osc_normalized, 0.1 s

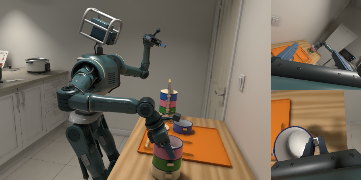R 518 -515 132, 50 10 -86, 19 -98 0, 17. L 362 207 532, 45 -89 -13, -81 -46 37, 110. Base. Camera 508 -1226 544, -19 95 -24, 98 20 5

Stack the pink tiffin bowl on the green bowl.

[0.001, 0.003, -0.001, 0.000, 0.000, 0.000, 0.37, 0.000, 0.000, 0.000, 0.000, 0.000, 0.000, -1.00, 0.000, 0.000, 0.000]
